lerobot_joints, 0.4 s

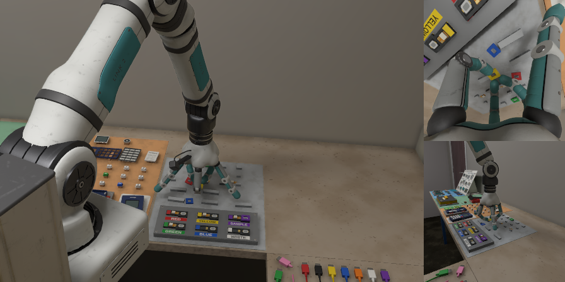R joints 0 46 104 1 29 -23, 577 5 30, 0 1 -100, 92 38 0, 19, tips 0 -18 133, 106 -34 136, 10 14 133, -10 14 133, -104 -34 137. Torso joints 736. Base. Camera -356 -451 822, 77 35 -53, 44 -90 4
{"j1.pos": -0.2, "j2.pos": 46.4, "j3.pos": 104.3, "j4.pos": 1.0, "j5.pos": 29.2, "j6.pos": -23.3, "grip.pos": 12, "thumb_x.pos": 0.0, "thumb_y.pos": -17.7, "thumb_z.pos": 132.6, "index_x.pos": 105.7, "index_y.pos": -34.0, "index_z.pos": 135.6, "middle_x.pos": 10.0, "middle_y.pos": 14.1, "middle_z.pos": 132.9, "ring_x.pos": -9.8, "ring_y.pos": 13.9, "ring_z.pos": 132.6, "little_x.pos": -103.6, "little_y.pos": -33.7, "little_z.pos": 137.2, "t1.pos": 735.7, "forward.pos": 0.0, "left.pos": 0.0, "turn_left.pos": 0.0}

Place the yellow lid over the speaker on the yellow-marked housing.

{"j1.pos": 8.5, "j2.pos": 42.6, "j3.pos": 114.6, "j4.pos": 0.2, "j5.pos": 22.9, "j6.pos": -30.6, "grip.pos": 10, "thumb_x.pos": 0.0, "thumb_y.pos": -16.5, "thumb_z.pos": 131.8, "index_x.pos": 109.0, "index_y.pos": -35.0, "index_z.pos": 132.6, "middle_x.pos": 10.0, "middle_y.pos": 12.1, "middle_z.pos": 131.9, "ring_x.pos": -10.8, "ring_y.pos": 12.8, "ring_z.pos": 132.6, "little_x.pos": -107.8, "little_y.pos": -35.0, "little_z.pos": 133.1, "t1.pos": 735.7, "forward.pos": 0.0, "left.pos": -0.1, "turn_left.pos": 0.0}
